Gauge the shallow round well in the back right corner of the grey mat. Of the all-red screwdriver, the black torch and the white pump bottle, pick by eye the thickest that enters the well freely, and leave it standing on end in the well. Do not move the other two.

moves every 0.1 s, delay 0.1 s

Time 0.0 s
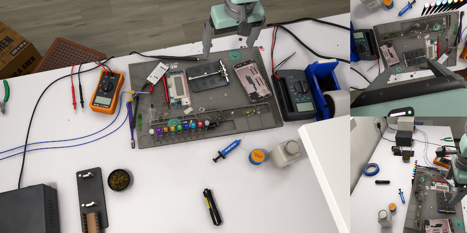C569 R535671365500600500403500476110e526604418

hold
B505500500
B516500500
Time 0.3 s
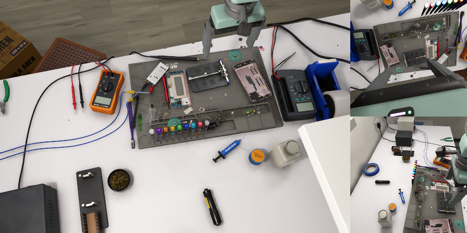C569 R535671365500600500403500476110e526604418

B531500500
B544500500
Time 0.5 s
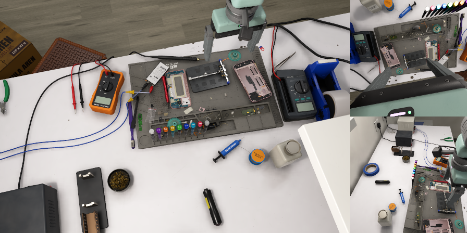C569 R536671361500600500403500476110e526604415

B552500500
B555500500
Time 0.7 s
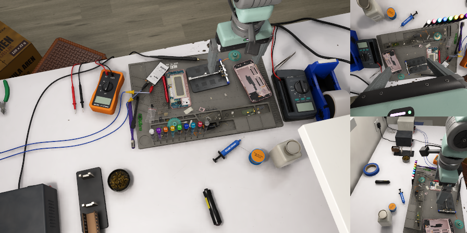C569 R539671350500600500403500476110e529604406

B553500500
B546499500
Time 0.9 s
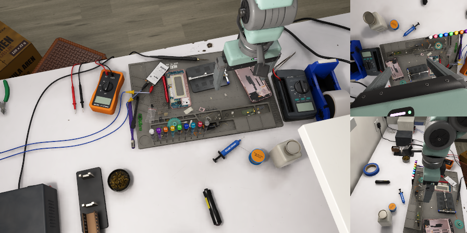C569 R542671338500600500403500476110e532604394

B534499500
B520500500
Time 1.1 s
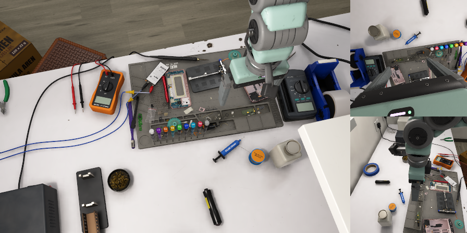C569 R544671328500600500403500476110e534604383

hold
hold
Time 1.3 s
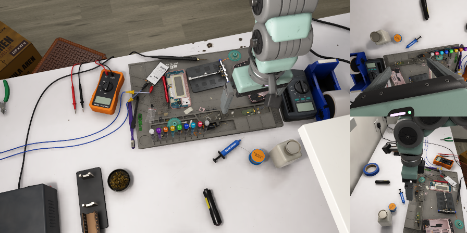C569 R545671325500600500403500476110e535604378

hold
hold
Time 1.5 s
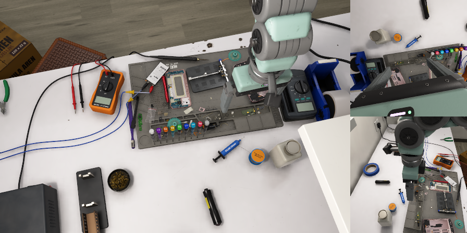C569 R545671326500600500403500476110e535604378

hold
R495502489498500499460
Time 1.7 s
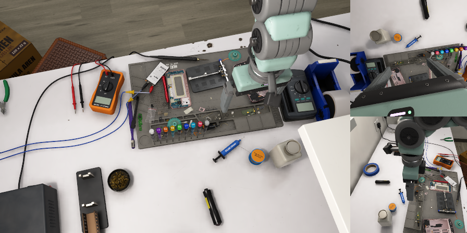C569 R545671326500600500403500476110e535604379

R490504477495499498460e493510491
R484507466493498498460
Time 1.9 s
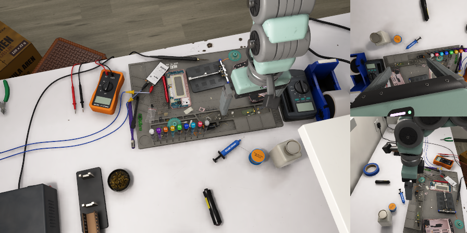C569 R544672322501600498403500476110e535605378

R484511460492498498500
R481515454491499498460
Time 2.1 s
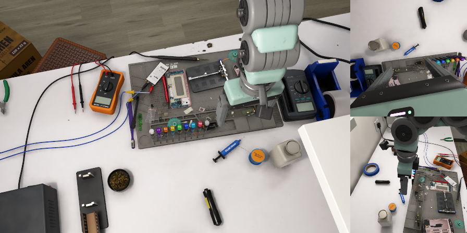C569 R540674315502600493403500474097e532607374

R480518452491499497460
R481520453492498497463
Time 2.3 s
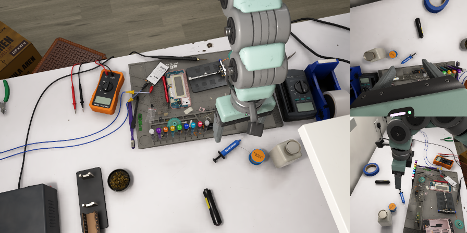C569 R536677305503599488404500473079e527610369

R482522453492498497500
R484522453491498497500
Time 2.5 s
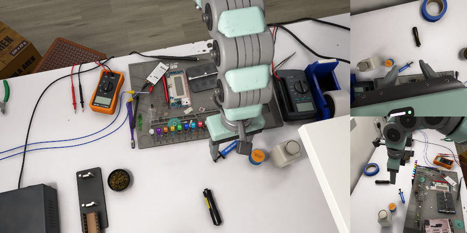C569 R532682295505598483404500472061e520613363

R484524455490499497500
R486526460490499496500
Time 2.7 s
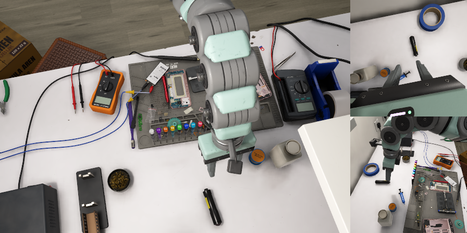C569 R529687285506597478404500471046e513615356

R489526465491498496500
R493522474491498497500
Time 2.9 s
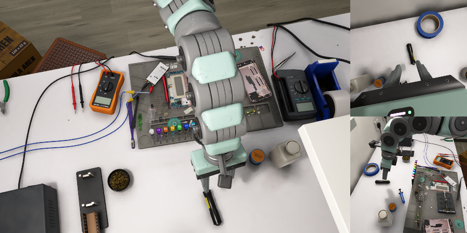C569 R526693277509596472404500470046e506618351

R497518484492499497500
R501511494495499498500
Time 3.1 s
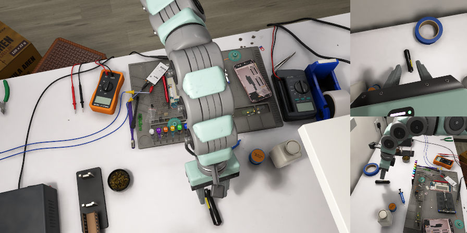C569 R524697271510594467405500469046e502619348

hold
hold
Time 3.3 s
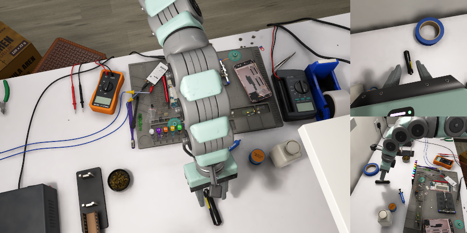C569 R524699270511593465405500469046e501621349

hold
hold
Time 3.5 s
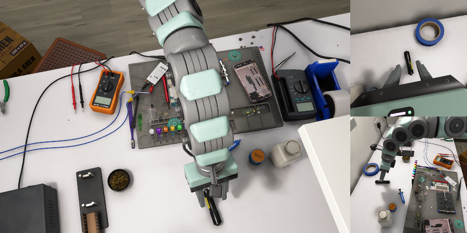C569 R524699270512593464405500469046e501622349

hold
R501512502
R502525503
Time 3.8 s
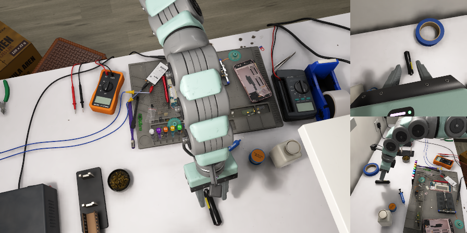C569 R524699270512593464405500469046e501622349

R501533504
R501532502
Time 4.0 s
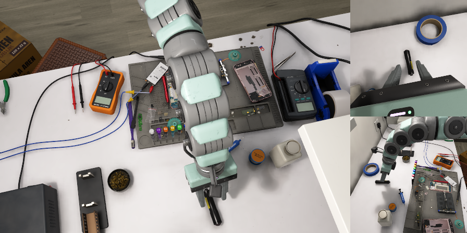C569 R525704271511593465405500469046e500624349

R500526501
R500518499
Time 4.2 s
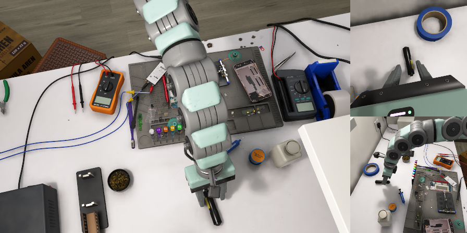C569 R525712272511593465405500469046e499625347

R500510500
hold
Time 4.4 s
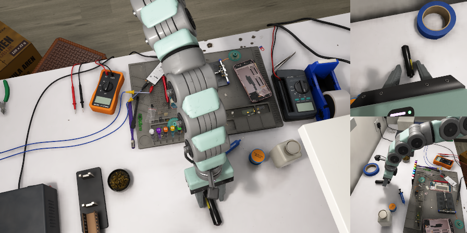C569 R525716271511593464405500469046e498625345

hold
R500499499500500500460
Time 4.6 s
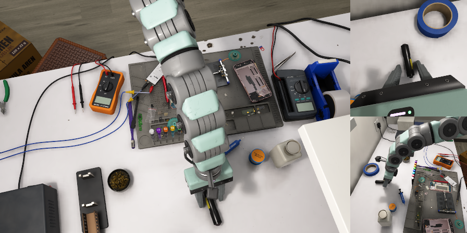C569 R525717272512593464405500469046e497626345

R500500499500500500460
R500500500500500500460
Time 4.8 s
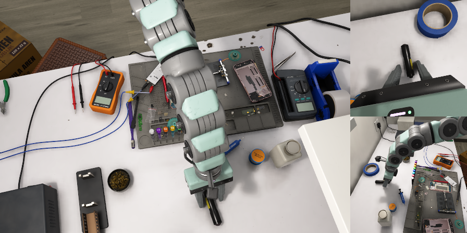C569 R525717272512593464405500469046e497626345

R500499500
hold
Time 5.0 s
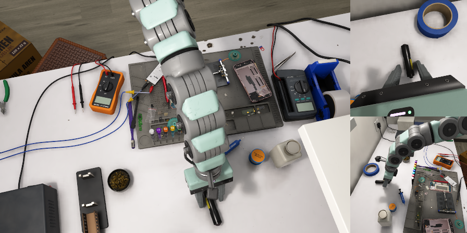C569 R525717272512593464405500469046e497626345

R500500499500500500462
hold
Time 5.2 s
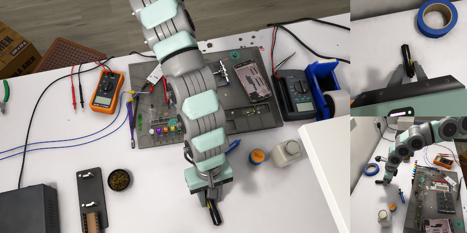C569 R525717272512593464405500469029e497626345

R500500500
R500498500
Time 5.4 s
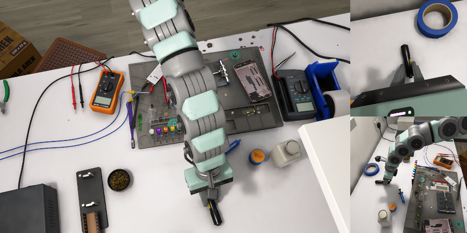C569 R525717271512593464405500469022e497625345

R500489500
R500480500
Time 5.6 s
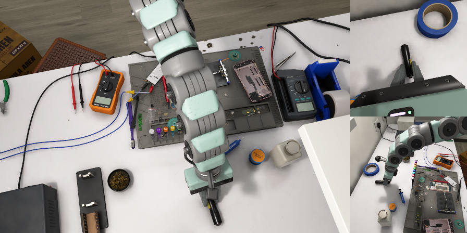C569 R525717272512593464405500469021e497625345

R500478501
R500481501
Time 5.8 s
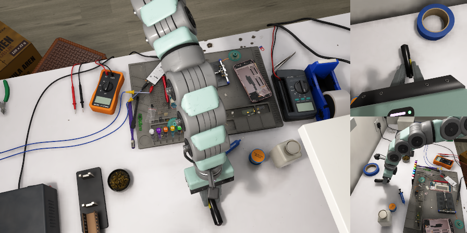C569 R525712271512593464405500469021e498625347

R500488499
hold
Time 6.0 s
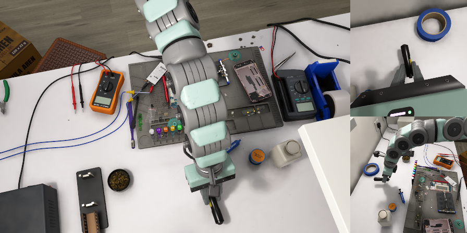C569 R525708272512593464405500469021e499625349

hold
hold
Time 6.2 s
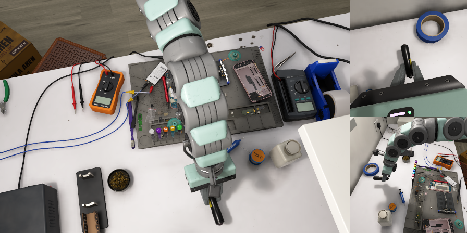C569 R525707271512593464405500469021e500625349

hold
hold
R500499501500503497500
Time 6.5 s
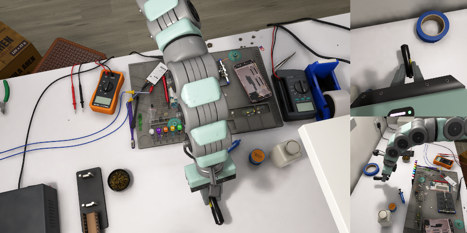C569 R525707272512593464405500469021e500625349

R500497502501507493500
R499497504501510490500
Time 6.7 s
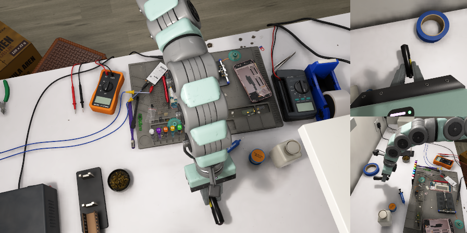C569 R525706272512593464405501470021e500625350

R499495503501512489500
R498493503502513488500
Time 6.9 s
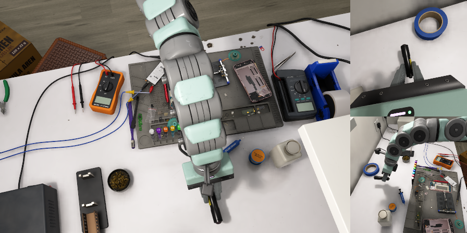C569 R525706273516592464403509477021e499627351

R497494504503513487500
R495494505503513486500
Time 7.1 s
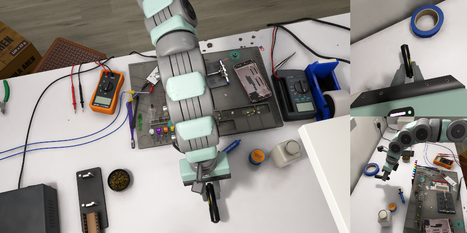C569 R524704273521591464402517487021e498628353

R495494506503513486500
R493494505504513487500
